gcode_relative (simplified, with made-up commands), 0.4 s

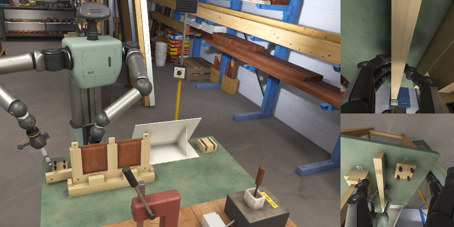R 269 -381 132, 1 26 -96, -100 4 0, 126, tips 0 -75 145, 23 103 129, 0 74 146, -23 103 129. L 368 -211 49, -7 -30 -95, 97 -23 0, 18, tips 0 19 145, 23 -17 146, 0 -17 146, -23 -17 147. Base. Camera 1597 -648 1033, -70 57 -44, 60 79 7

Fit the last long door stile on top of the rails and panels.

T2 G91 G1 X-5.0 Y33.9 Z56.6 A1.0 B-1.1 C-1.9 S3.5
